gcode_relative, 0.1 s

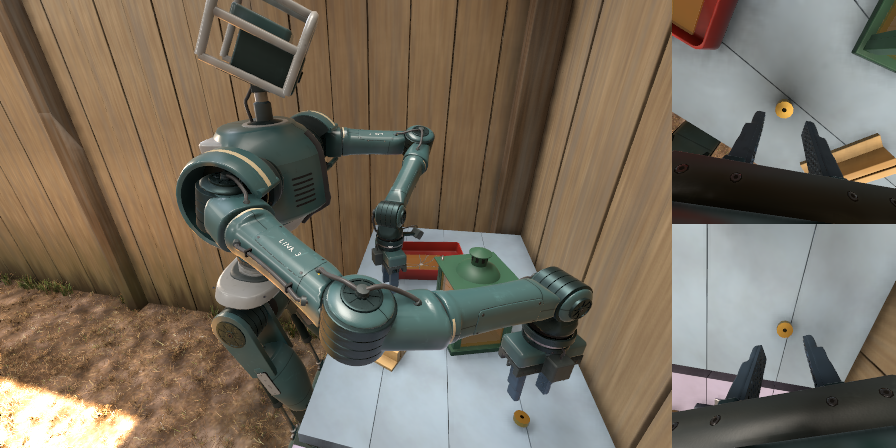R 575 -232 91, 0 2 -100, 90 43 1, 44. L 304 41 69, 1 1 -100, 46 -89 -1, 44. Base. Camera 385 -665 614, -27 85 -45, 96 27 -6

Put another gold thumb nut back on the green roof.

T1 G91 G1 X-0.2 Y-0.5 Z-5.8 A-0.2 B0.1 C0.0 S44.1
